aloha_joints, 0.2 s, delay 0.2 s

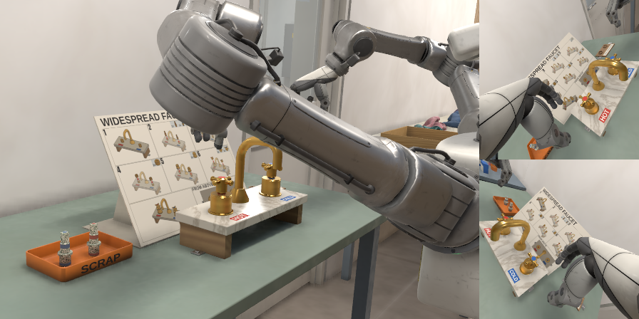R joints 116 83 -86 111 -76 65 -149, 523 -182 253, 1 1 -100, 91 41 1, 59, tips 12 14 134, 26 88 135, 7 89 135, -11 44 71. L joints 110 84 -78 111 -77 69 -149, 522 194 254, 0 -1 -100, -91 41 -1, 60, tips 12 -13 134, 26 -89 135, 7 -89 135, -11 -43 71. Torso joints 555. Base. Camera -112 996 428, 56 -80 -21, -81 -58 5
[1.926, 1.459, -1.367, 1.930, -1.349, 1.196, -2.606, 0.57, 0.012, -0.013, 0.134, 0.026, -0.089, 0.135, 0.007, -0.089, 0.135, -0.011, -0.043, 0.071, 2.030, 1.443, -1.498, 1.933, -1.328, 1.139, -2.596, 0.57, 0.012, 0.014, 0.134, 0.026, 0.088, 0.135, 0.007, 0.089, 0.135, -0.011, 0.044, 0.071, 0.555, 0.000, 0.000, 0.000]

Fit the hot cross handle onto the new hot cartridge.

[1.948, 1.516, -1.354, 1.936, -1.345, 1.264, -2.583, 0.58, 0.012, -0.013, 0.134, 0.026, -0.088, 0.135, 0.007, -0.088, 0.135, -0.011, -0.044, 0.071, 2.054, 1.501, -1.486, 1.937, -1.321, 1.211, -2.579, 0.57, 0.012, 0.014, 0.134, 0.026, 0.088, 0.135, 0.007, 0.089, 0.135, -0.011, 0.044, 0.071, 0.555, 0.000, 0.000, 0.000]
